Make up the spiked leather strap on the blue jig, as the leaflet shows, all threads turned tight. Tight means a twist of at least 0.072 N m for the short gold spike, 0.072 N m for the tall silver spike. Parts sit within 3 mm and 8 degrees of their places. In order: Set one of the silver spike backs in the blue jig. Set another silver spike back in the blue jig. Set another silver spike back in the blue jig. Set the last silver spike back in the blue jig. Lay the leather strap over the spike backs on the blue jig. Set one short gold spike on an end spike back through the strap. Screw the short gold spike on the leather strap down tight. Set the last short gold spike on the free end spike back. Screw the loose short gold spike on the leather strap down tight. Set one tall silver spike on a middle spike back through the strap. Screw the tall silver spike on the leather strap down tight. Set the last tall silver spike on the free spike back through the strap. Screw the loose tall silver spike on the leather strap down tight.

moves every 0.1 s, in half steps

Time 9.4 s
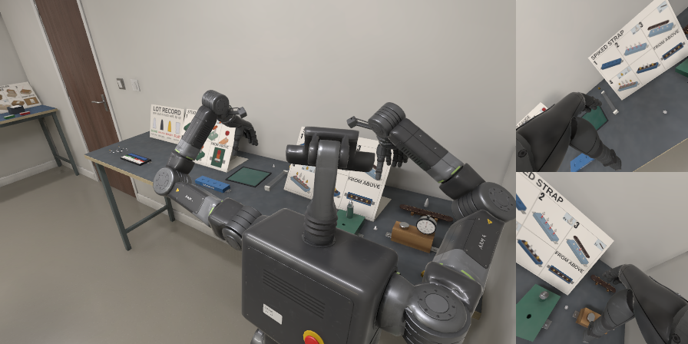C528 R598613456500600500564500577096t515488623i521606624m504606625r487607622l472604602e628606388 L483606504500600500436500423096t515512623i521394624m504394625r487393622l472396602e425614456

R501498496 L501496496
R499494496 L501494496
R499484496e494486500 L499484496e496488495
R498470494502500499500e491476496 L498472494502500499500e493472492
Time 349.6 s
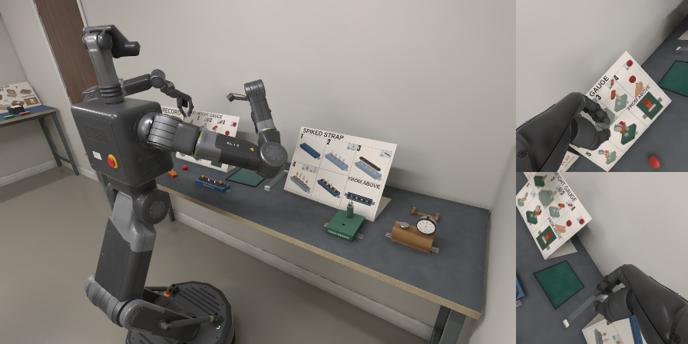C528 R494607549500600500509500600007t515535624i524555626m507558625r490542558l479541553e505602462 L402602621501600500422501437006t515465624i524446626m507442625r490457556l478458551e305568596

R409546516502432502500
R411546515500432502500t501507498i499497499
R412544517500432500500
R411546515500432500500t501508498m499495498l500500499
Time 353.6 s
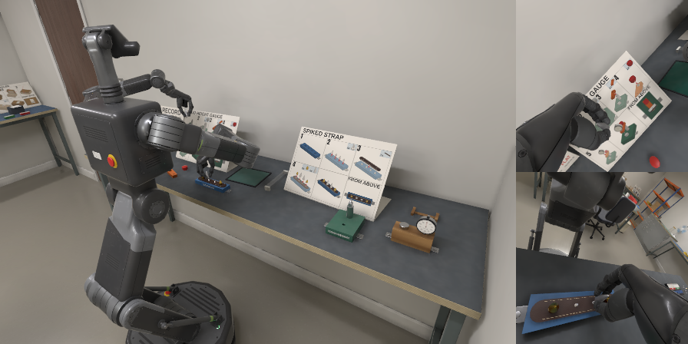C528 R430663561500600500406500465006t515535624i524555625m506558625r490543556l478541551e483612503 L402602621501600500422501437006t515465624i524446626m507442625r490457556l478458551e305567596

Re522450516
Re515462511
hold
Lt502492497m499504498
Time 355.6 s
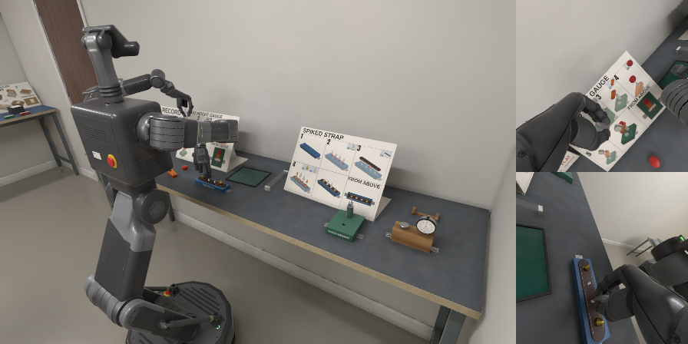C528 R430663562500600500526500404006t515535624i524555625m506558625r490543556l478541551e465596526 L402602621501600500422501437006t514465624i524446626m506442626r490457556l478458551e305567596

R499498496500472500500
R500498498500486500500
hold
hold
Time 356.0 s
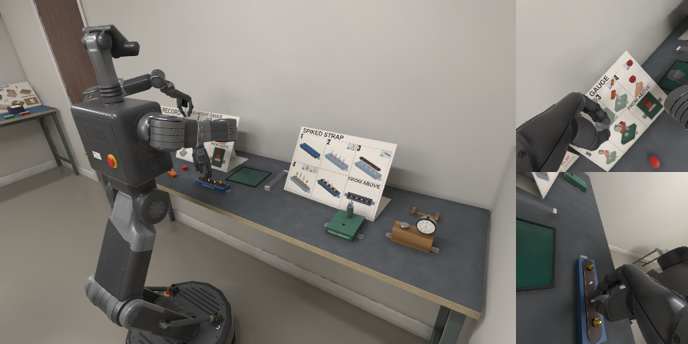C528 R430663562500600500535500406006t515535624i524555625m506558625r490543556l478541551e464596527 L402602621501600500422501437006t514465624i524446626m506442626r490457556l478458551e305567596

hold
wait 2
Rt501509497i499497499m500495497
hold
hold
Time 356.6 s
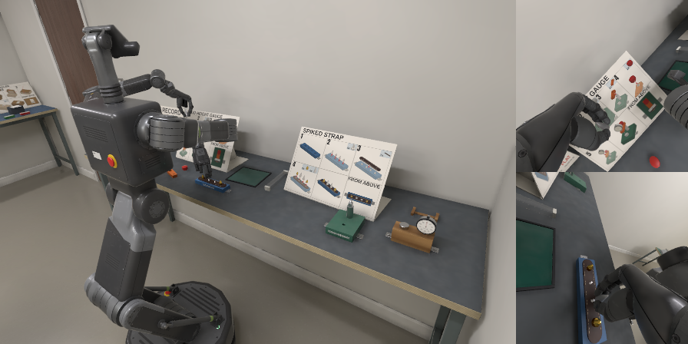C528 R430663562500600500535500406006t515536624i523556625m506558625r490543556l478541551e464596527 L402602621501600500422501437006t514465624i524446626m506442626r490457556l478458551e305567596

R504502499
R506506501
R506506499
R502504498 Lt502492498i498506498m500504498
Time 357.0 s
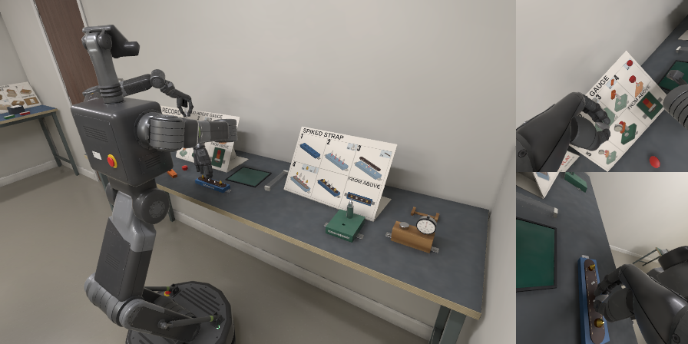C528 R431664562500600500535500406006t515536624i523556625m506558625r490543556l478541551e463596527 L402602621501600500422501437006t514465624i524446626m506442626r490457556l478458551e305567596

hold
R500502498
hold
hold
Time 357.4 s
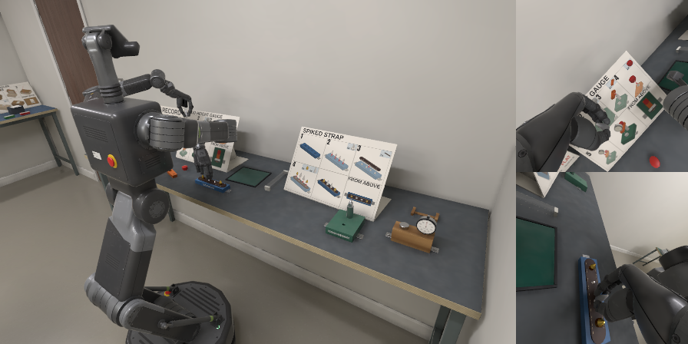C528 R431665562500600500535500406006t515536624i523556625m506558625r490543556l478541551e463596527 L402602621501600500422501437006t514466624i524446626m506443625r490457556l478458551e305567596

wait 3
R500502498
R500504498
R502506498
R502504498
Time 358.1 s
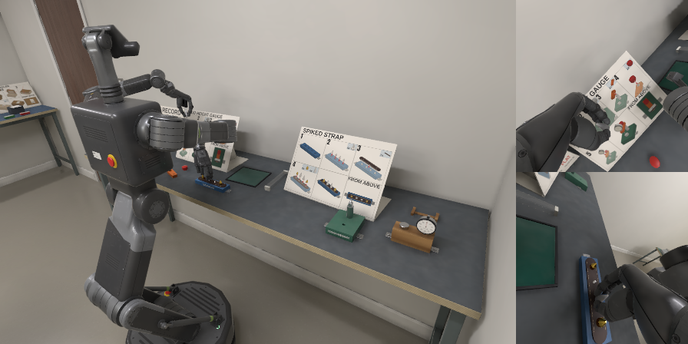C528 R431666562500600500535500406006t515536624i523556625m506558625r490543556l478541551e463597527 L402602621501600500422501437006t514466624i524446626m506443625r490457556l478458551e305567596

R501504496
R499502496
hold
hold
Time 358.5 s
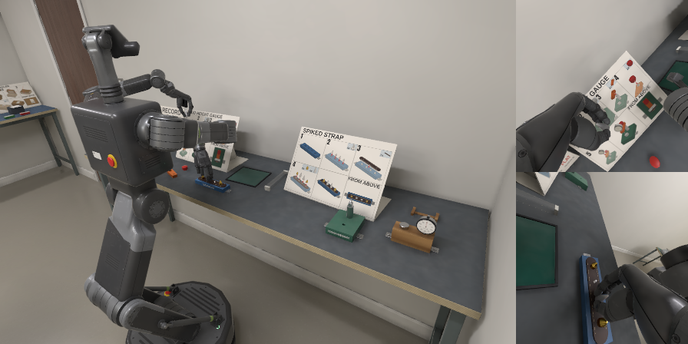C528 R431666562500600500535500406006t515536624i523556625m506558625r490543556l478541551e463597527 L402602621501600500422501437006t514466624i524446626m506443625r490457556l478458551e305567596

hold
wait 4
R502500498500514500500t500509497i499496499
R502500498500528500500e503502497
R501500496500550500500i499495499m500494498
